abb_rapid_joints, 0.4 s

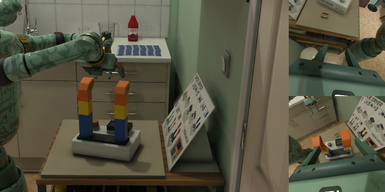R joints 124 44 -95 56 -69 104 -96, 619 -249 366, 11 76 -64, 99 -15 0, 110. L joints 82 74 -66 97 -81 90 -93, 495 307 174, 6 -71 -70, -100 -9 0, 57. Torso joints 245. Base. Camera 881 -1621 794, -8 93 -35, 99 10 2
T_ROB_R: MoveAbsJ [123.6,44.1,-94.8,56.3,-69.2,103.5,-95.9], vmax, fine, tool0;
T_ROB_R: g_MoveTo 110.0;
T_ROB_L: MoveAbsJ [81.9,73.5,-65.8,96.7,-80.7,89.9,-93.0], vmax, fine, tool0;
T_ROB_L: g_MoveTo 56.7;
Set_torso [245.4];
Set_base [0.0,0.0,0.0];

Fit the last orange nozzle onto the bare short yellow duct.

T_ROB_R: MoveAbsJ [124.9,47.9,-94.5,61.0,-69.7,103.9,-94.4], vmax, fine, tool0;
Set_base [0.2,-0.1,0.0];
